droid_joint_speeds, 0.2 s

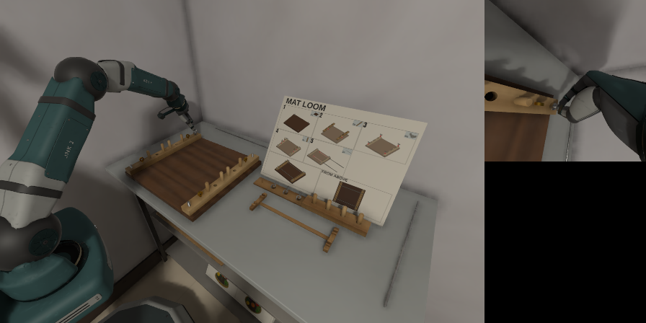R joints -33 44 73 27 -42, 660 373 75, 32 -27 -91, 41 90 -13, 0, tips 16 41 121, 17 52 121, 6 44 72. Torso joints 486. Base. Camera 194 -486 526, 55 61 -57, 73 -69 -4

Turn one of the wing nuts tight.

[0.00, 0.07, -0.05, 0.03, -0.05, 1.00, -0.002, -0.012, 0.004, 0.000, 0.023, 0.005, -0.004, 0.000, 0.000, 0.000, 0.000, 0.000, 0.00]
